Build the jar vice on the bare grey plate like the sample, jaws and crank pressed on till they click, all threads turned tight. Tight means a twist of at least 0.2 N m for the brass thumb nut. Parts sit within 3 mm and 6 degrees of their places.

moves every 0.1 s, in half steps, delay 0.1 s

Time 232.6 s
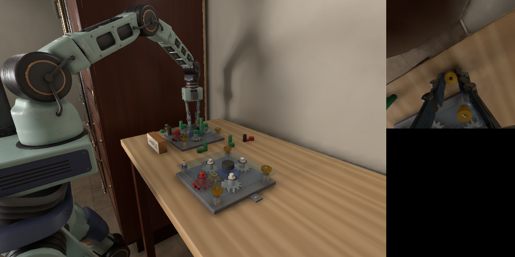C519 R497574503500600500596500527026e459466434

R498418492500508502500
R499420464500510500500
R496438430500512500500
R494460402500514500500
R495478384498516500500
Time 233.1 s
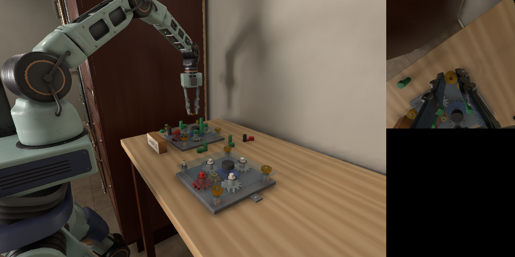C519 R496556495500600501598500520026e456451425

R493492376498518502500
R493498374498520502500
R493500374498520502500
R493500376498520500500
R495500376498522500500
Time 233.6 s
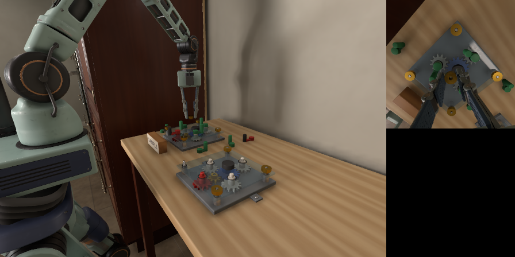C519 R495553462500600501600500502026e450432406

R495500376498522502500
R493498376498520502500
R493498378498520500500
R493500378498520500500
R493500376498520500500
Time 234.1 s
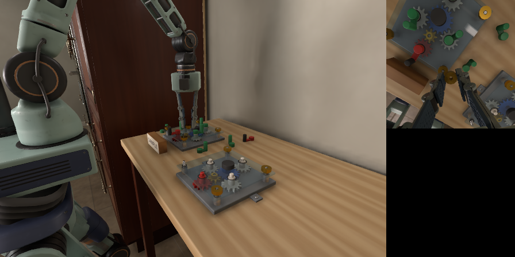C519 R494553428500600501598500483026e443422389

R493500376498518500500
R493500380500514500500
R494502394500512502500
R496504410498510502500
R498516432498508500500
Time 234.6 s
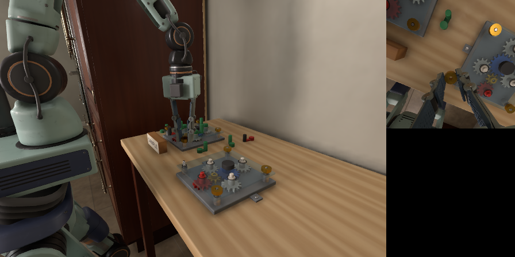C519 R492553395500600502594500467026e436418376

R497524448498506500500
R499528470
R498526488
R500514498
R500504500
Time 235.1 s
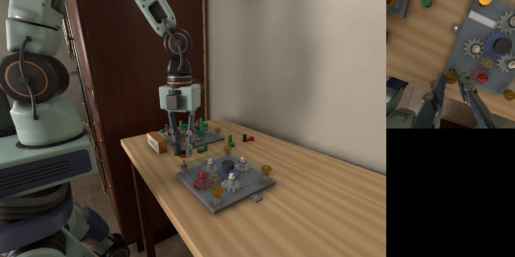C519 R491559383500600501593500463026e440419374

hold
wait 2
R502502500
R502506500
R502508500
R500508500
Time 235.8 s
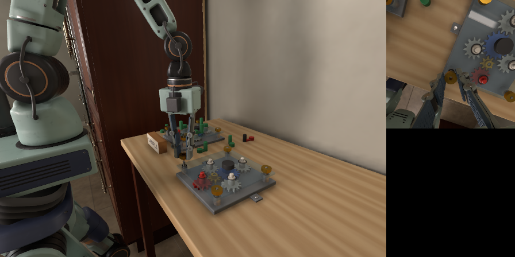C519 R492561383500600501593500463026e441419375

R500510500
R500510500
R500510500
R500510500
R500510500
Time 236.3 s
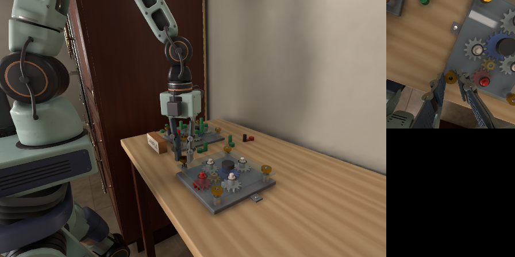C519 R492563383500600501593500463026e444420375

R500508500
hold
R500500500
hold
hold
hold
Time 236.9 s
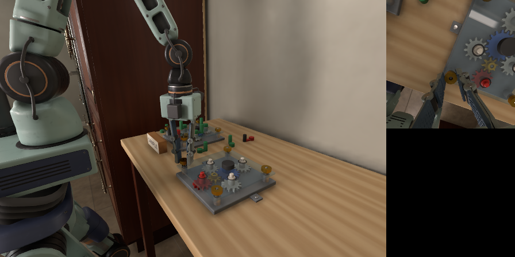C519 R492565383500600501593500463026e445421376

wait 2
R500500500500528498500
R500500500498556498500
R500500500498580498500
R500500500498596498500
R500500500500602498500
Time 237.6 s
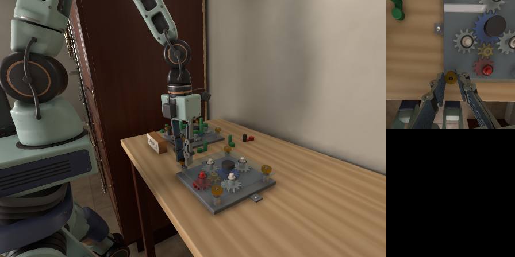C519 R492565383501600500566500425026e444421378

R500500500500604500500
R500500500500604500500
R500500500500606500500
R498500502500604500500
R498500502500604500500
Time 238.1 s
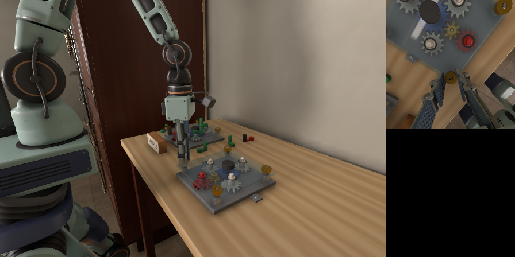C519 R492565382501600500474500404026e444421383

R498500502500604500500
R500500502500604500500
R500500502500604500500
R500500504500604500500
R500500504500606500500
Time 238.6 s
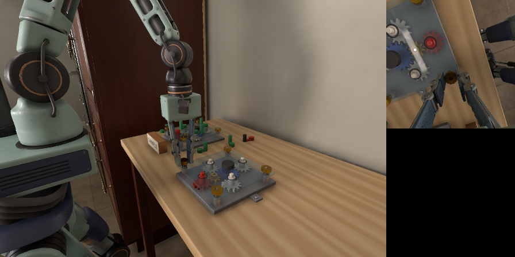C519 R492565382500600500405500469026e442422390

R500500504502604500500
R500500504502604500500e493512540
R502498504500602500500
R502498504500586500500
R502498504500566498510
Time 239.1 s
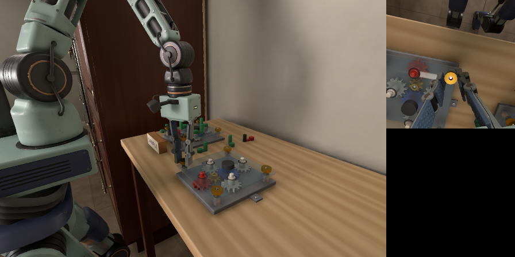C519 R491565382500600500420500560026e441425400

R502498504500538498500
hold
hold
hold
hold
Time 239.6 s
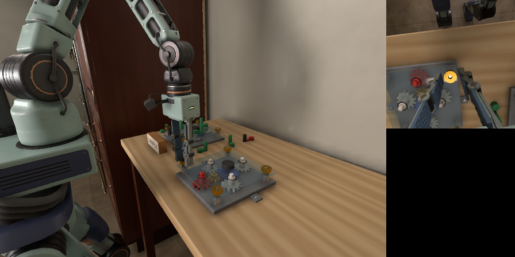C519 R491565383501600500437500577036e440427403

R502502500500470500500
R502502502500438500500
R500500500500412500500
R500500500500394500500
R500500500500388500500
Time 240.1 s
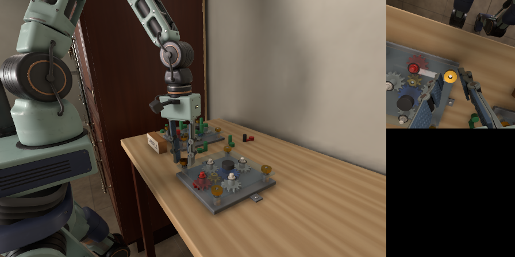C519 R491565383501600501407501536036e441425399

R500500500500384500500
R500500500500384500500
R500500500500386500500
R500500500500386500500
R498500500500384500500
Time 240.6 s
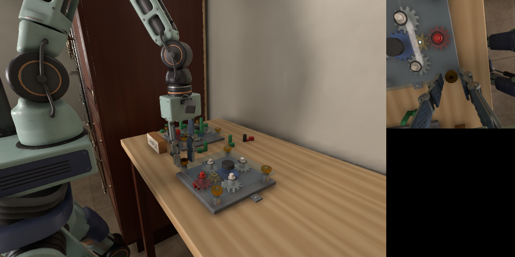C519 R492565383501600501424501435036e443422389

R500500500500384500500
R500500500500384500500
R500500500500386500500
R500500500500384500500
R500500500500384500500
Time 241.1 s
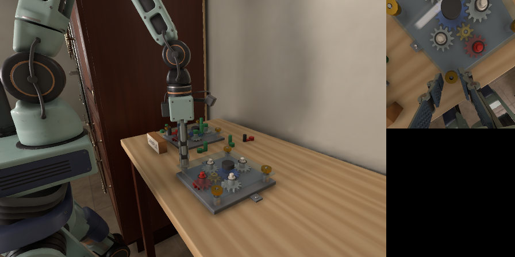C519 R492565383501600501523500403036e444421381

R500500500500384500500
R500500500498384500500
R500500500498384500500
R500500500500386500500
R500500500500386500500
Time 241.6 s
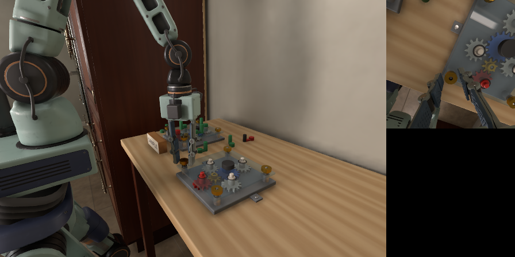C519 R492565383501600500597499476036e445421375

R500500500500384500500
R500500500500384500500
R500500500500384500500
R498500500500386500500
R498500500500386500500
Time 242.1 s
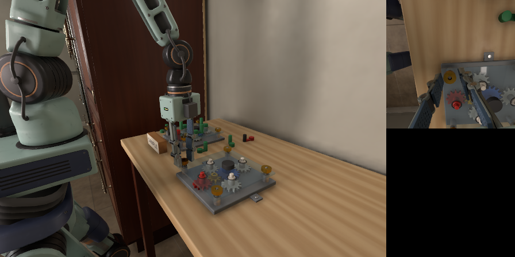C519 R492565383501600500566499575036e446421369

R500500500500388500500e504502486
R500500500500406500500
R500500500500426500481
R500500500500458500500
R500500500
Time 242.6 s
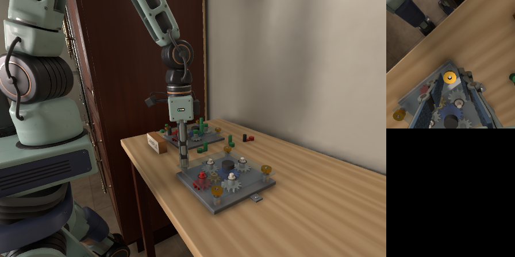C519 R492565383501600500486500599033e447421365

hold
hold
hold
hold
hold
R500500502500530500500
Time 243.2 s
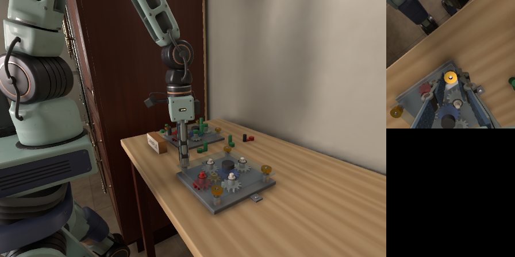C519 R492565382501600500483500599026e447421364

R500500502500562500500
R500500502500590500500
R500500504500610500500
R500500504500616500500
R500500504500618500500
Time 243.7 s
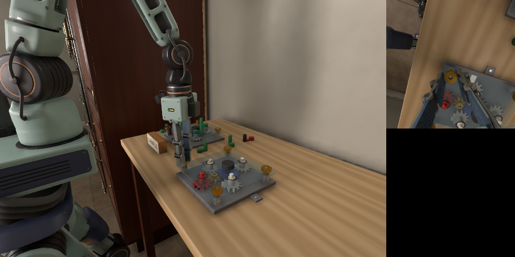C519 R492565382501600500552499585026e446421368

R500500502502618500500
R500500504502618500500
R500500504500618500500
R500500504500618500500
R500500504500618500500
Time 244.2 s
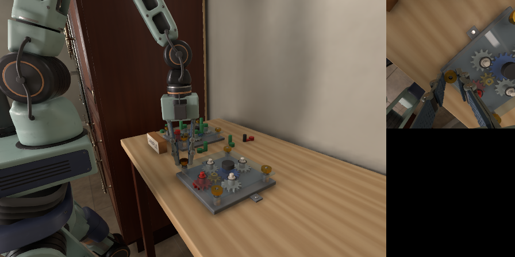C519 R491565382501600500600499493026e445421373

R500500504500618500500
R500500502500620500500
R500500502500620500500
R502500502500620498500
R502500502500616498500
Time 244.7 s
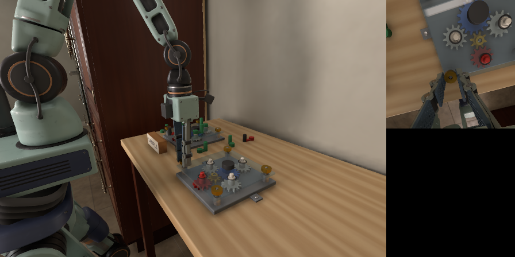C519 R491565382500600500539500408026e445421379

R502500502500616500500
R502500502500616500500
R502500502500616498500
R502500502500614498500
R502500502500616500500
